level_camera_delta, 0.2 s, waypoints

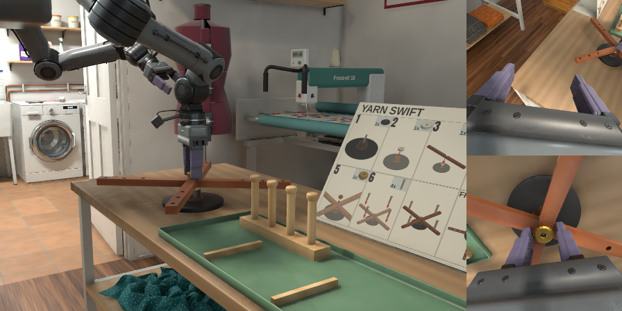R -104 246 1184, 0 100 0, -40 0 92, 41. L -196 45 1668, 73 56 -39, -52 9 -85, 94. Base. Camera 331, 0 17 99, 100 0 0

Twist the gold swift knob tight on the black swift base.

R500500500500449500500 L500500500 B500500500
